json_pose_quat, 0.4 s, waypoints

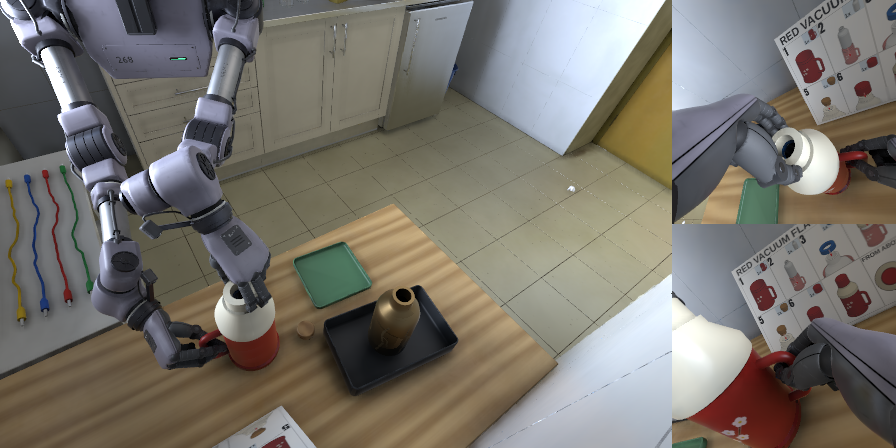R 712 115 88, 3 91 -42, 100 -4 -1, 0, tips 15 46 123, 21 53 126, 5 43 123, -12 43 56, -28 41 51. L 682 177 223, -1 -1 -100, -78 -63 1, 49, tips 16 -14 124, 23 -79 125, 5 -78 125, -11 -40 61, -27 -38 56. Base. Camera 1031 241 776, -65 18 -74, 19 98 7
{"right": {"position": [0.712, 0.115, 0.088], "rotation": [0.375, -0.608, -0.584, -0.385], "gripper": 0.000, "thumb": [0.015, 0.046, 0.123], "index": [0.021, 0.053, 0.126], "middle": [0.005, 0.043, 0.123], "ring": [-0.012, 0.043, 0.056], "little": [-0.028, 0.041, 0.051]}, "left": {"position": [0.682, 0.177, 0.223], "rotation": [0.005, 0.902, -0.433, -0.003], "gripper": 0.049, "thumb": [0.016, -0.014, 0.124], "index": [0.023, -0.079, 0.125], "middle": [0.005, -0.078, 0.125], "ring": [-0.011, -0.040, 0.061], "little": [-0.027, -0.038, 0.056]}, "base": [0.000, 0.000, 0.000]}

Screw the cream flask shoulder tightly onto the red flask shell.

{"right": {"thumb": [0.018, 0.067, 0.113], "index": [0.020, 0.037, 0.119], "middle": [0.005, 0.036, 0.118], "ring": [-0.012, 0.043, 0.055], "little": [-0.028, 0.041, 0.050]}, "left": {"rotation": [0.002, 0.643, -0.766, -0.002], "gripper": 0.035, "thumb": [0.016, -0.040, 0.119], "index": [0.022, -0.063, 0.123], "middle": [0.005, -0.064, 0.122], "ring": [-0.011, -0.040, 0.058], "little": [-0.027, -0.038, 0.053]}}
